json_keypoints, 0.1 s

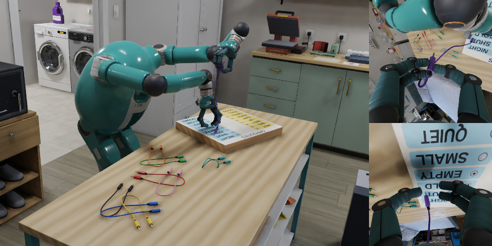R 552 -30 74, 28 -12 -95, 35 93 -1, 29, tips 0 -24 129, 12 23 130, -12 22 131. L 575 -39 354, -7 -73 -68, 31 63 -71, 2, tips 0 13 130, 12 -9 131, -12 -4 129. Base. Camera 1221 -1534 705, -44 82 -35, 87 49 6
{"right": {"points": [518.8, -16.0, 188.6, 543.6, -53.1, 74.5, 561.1, -7.1, 74.0], "thumb": [0.0, -23.9, 129.4], "index": [11.5, 22.7, 130.3], "middle": [-11.5, 22.2, 131.0]}, "left": {"points": [583.7, 48.9, 435.1, 578.6, -32.1, 346.1, 571.6, -46.1, 361.9], "thumb": [0.0, 12.8, 129.6], "index": [11.5, -9.3, 131.2], "middle": [-11.5, -3.9, 129.2]}, "base": [0.0, 0.0, 0.000]}

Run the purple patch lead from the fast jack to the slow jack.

{"right": {"points": [522.0, -13.6, 186.7, 548.8, -60.6, 76.8, 567.9, -15.0, 73.1], "thumb": [0.0, -23.8, 129.4], "index": [11.5, 22.8, 130.2], "middle": [-11.5, 22.3, 131.0]}, "left": {"points": [583.7, 49.0, 435.2, 578.2, -32.8, 346.9, 571.9, -45.3, 361.2], "thumb": [0.0, 8.1, 127.3], "index": [11.5, -3.3, 128.0], "middle": [-11.5, -3.9, 128.8]}}
